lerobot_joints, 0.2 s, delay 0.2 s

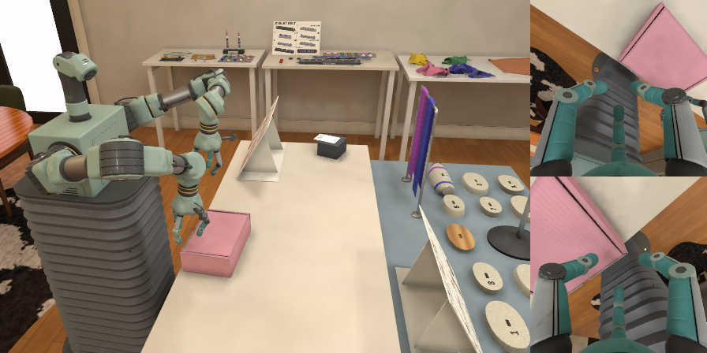R joints 116 25 -125 118 -90 74 37, 385 -119 149, -15 -3 -99, -92 -36 15, 66, tips 0 -41 147, 36 20 146, -35 20 146. L joints 107 29 -92 113 -104 115 21, 391 104 259, -15 5 -99, 90 -42 -15, 40, tips 0 28 146, 24 -14 147, -24 -14 146. Torso joints 343. Base. Camera 853 -1127 942, -18 86 -48, 98 19 -2
{"right_j1.pos": 115.7, "right_j2.pos": 24.6, "right_j3.pos": -124.7, "right_j4.pos": 118.2, "right_j5.pos": -89.9, "right_j6.pos": 74.0, "right_j7.pos": 37.0, "right_grip.pos": 46, "right_thumb_x.pos": 0.0, "right_thumb_y.pos": -41.3, "right_thumb_z.pos": 146.8, "right_index_x.pos": 35.8, "right_index_y.pos": 20.0, "right_index_z.pos": 146.3, "right_middle_x.pos": -35.0, "right_middle_y.pos": 20.3, "right_middle_z.pos": 146.1, "left_j1.pos": 107.4, "left_j2.pos": 29.2, "left_j3.pos": -92.1, "left_j4.pos": 112.7, "left_j5.pos": -103.5, "left_j6.pos": 114.5, "left_j7.pos": 20.7, "left_grip.pos": 28, "left_thumb_x.pos": 0.0, "left_thumb_y.pos": 28.1, "left_thumb_z.pos": 146.4, "left_index_x.pos": 24.1, "left_index_y.pos": -14.0, "left_index_z.pos": 146.7, "left_middle_x.pos": -24.5, "left_middle_y.pos": -13.9, "left_middle_z.pos": 146.4, "t1.pos": 343.1, "forward.pos": 0.0, "left.pos": 0.0, "turn_left.pos": 0.0}

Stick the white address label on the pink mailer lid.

{"right_j1.pos": 115.8, "right_j2.pos": 24.4, "right_j3.pos": -124.6, "right_j4.pos": 118.3, "right_j5.pos": -89.9, "right_j6.pos": 74.0, "right_j7.pos": 37.3, "right_grip.pos": 47, "right_thumb_x.pos": 0.0, "right_thumb_y.pos": -41.3, "right_thumb_z.pos": 146.8, "right_index_x.pos": 35.1, "right_index_y.pos": 19.7, "right_index_z.pos": 146.3, "right_middle_x.pos": -34.5, "right_middle_y.pos": 19.8, "right_middle_z.pos": 146.1, "left_j1.pos": 107.5, "left_j2.pos": 29.5, "left_j3.pos": -92.1, "left_j4.pos": 113.0, "left_j5.pos": -103.5, "left_j6.pos": 114.5, "left_j7.pos": 20.8, "left_grip.pos": 28, "left_thumb_x.pos": 0.0, "left_thumb_y.pos": 27.5, "left_thumb_z.pos": 146.5, "left_index_x.pos": 24.8, "left_index_y.pos": -13.8, "left_index_z.pos": 146.5, "left_middle_x.pos": -24.8, "left_middle_y.pos": -14.0, "left_middle_z.pos": 146.5, "t1.pos": 343.1, "forward.pos": -5.3, "left.pos": 37.7, "turn_left.pos": -1.0}
